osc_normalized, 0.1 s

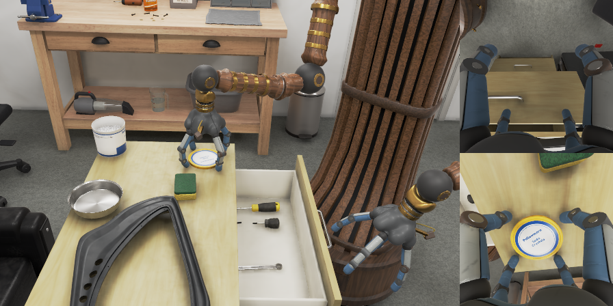R 624 -318 224, 0 0 -100, -20 -98 0, 133, tips 0 -78 179, 75 0 179, 0 75 179, -75 0 179. L 578 267 132, 28 -32 -91, 11 95 -30, 195, tips 0 110 179, 110 0 179, 0 -110 179, -110 0 179. Camera 1451 483 996, -64 -54 -55, -66 75 3

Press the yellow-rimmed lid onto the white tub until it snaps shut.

[0.001, 0.002, -0.005, 0.000, 0.000, 0.000, -0.31, 0.000, 0.007, 0.000, 0.000, 0.000, 0.000, 0.000, 0.000, 0.000, 0.000, 0.000, 0.000, 0.000, 0.000, 0.000, 0.000, 0.000, 0.000, -1.00, 0.000, 0.000, 0.000, 0.000, 0.000, 0.000, 0.000, 0.000, 0.000, 0.000, 0.000, 0.000]
